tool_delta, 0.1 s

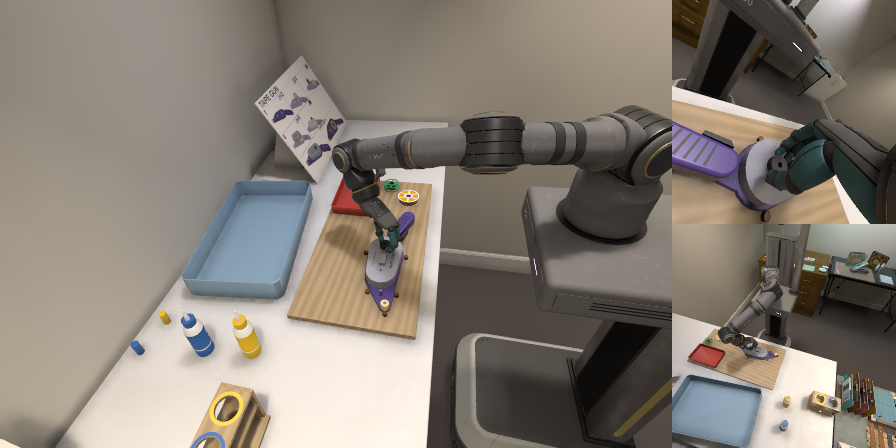R 61 602 622, 0 100 0, 56 0 -83, 20, tips 13 24 104, 18 56 105, 3 57 105. Base. Camera 662, -6 65 76, 100 9 0

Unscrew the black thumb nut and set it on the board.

R500499500500501430485t501510497i500494498m500496499 B500500500
